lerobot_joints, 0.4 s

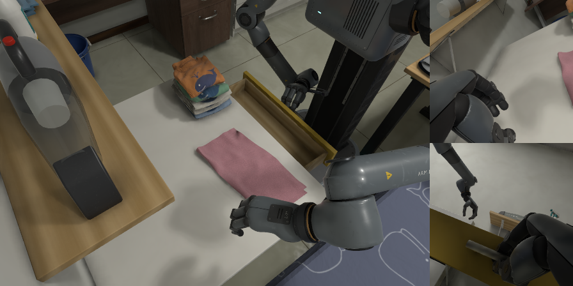R joints 17 34 -112 88 -96 -100 137, 237 -2 671, 83 40 -39, 41 3 91, 0, tips 17 42 122, 24 53 125, 6 49 122, -13 48 121. L joints 49 63 -35 79 105 -62 -41, 679 290 887, 9 -15 -98, -57 80 -18, 29, tips 17 -24 123, 26 -70 125, 6 -70 124, -15 -70 121. Torso joints 547. Base. Camera 879 423 1496, -34 -47 -82, -81 58 0
{"right_j1.pos": 17.1, "right_j2.pos": 33.8, "right_j3.pos": -112.5, "right_j4.pos": 87.8, "right_j5.pos": -96.4, "right_j6.pos": -99.5, "right_j7.pos": 137.3, "right_grip.pos": 0, "right_thumb_x.pos": 16.7, "right_thumb_y.pos": 41.6, "right_thumb_z.pos": 122.1, "right_index_x.pos": 24.0, "right_index_y.pos": 52.7, "right_index_z.pos": 124.9, "right_middle_x.pos": 5.6, "right_middle_y.pos": 49.4, "right_middle_z.pos": 121.7, "right_ring_x.pos": -12.6, "right_ring_y.pos": 47.8, "right_ring_z.pos": 121.0, "left_j1.pos": 49.3, "left_j2.pos": 63.4, "left_j3.pos": -35.1, "left_j4.pos": 79.0, "left_j5.pos": 104.5, "left_j6.pos": -62.3, "left_j7.pos": -40.6, "left_grip.pos": 31, "left_thumb_x.pos": 17.0, "left_thumb_y.pos": -23.8, "left_thumb_z.pos": 123.3, "left_index_x.pos": 25.6, "left_index_y.pos": -69.8, "left_index_z.pos": 124.6, "left_middle_x.pos": 5.6, "left_middle_y.pos": -69.5, "left_middle_z.pos": 124.5, "left_ring_x.pos": -14.7, "left_ring_y.pos": -70.4, "left_ring_z.pos": 121.0, "t1.pos": 546.6, "forward.pos": 0.0, "left.pos": 0.0, "turn_left.pos": 0.0}

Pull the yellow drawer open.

{"right_j1.pos": 14.5, "right_j2.pos": 36.2, "right_j3.pos": -114.0, "right_j4.pos": 88.4, "right_j5.pos": -103.7, "right_j6.pos": -98.0, "right_j7.pos": 139.9, "right_grip.pos": 0, "right_thumb_x.pos": 21.5, "right_thumb_y.pos": 69.2, "right_thumb_z.pos": 107.8, "right_index_x.pos": 21.9, "right_index_y.pos": 32.0, "right_index_z.pos": 114.9, "right_middle_x.pos": 5.6, "right_middle_y.pos": 47.4, "right_middle_z.pos": 120.0, "right_ring_x.pos": -12.3, "right_ring_y.pos": 48.5, "right_ring_z.pos": 121.0, "left_j1.pos": 49.1, "left_j2.pos": 63.8, "left_j3.pos": -35.0, "left_j4.pos": 79.8, "left_j5.pos": 104.5, "left_j6.pos": -62.1, "left_j7.pos": -40.3, "left_grip.pos": 31, "left_thumb_x.pos": 16.9, "left_thumb_y.pos": -22.9, "left_thumb_z.pos": 123.6, "left_index_x.pos": 25.6, "left_index_y.pos": -70.1, "left_index_z.pos": 124.2, "left_middle_x.pos": 5.6, "left_middle_y.pos": -69.4, "left_middle_z.pos": 124.5, "left_ring_x.pos": -15.1, "left_ring_y.pos": -71.1, "left_ring_z.pos": 121.1, "t1.pos": 546.7, "forward.pos": 0.0, "left.pos": 0.0, "turn_left.pos": 0.0}
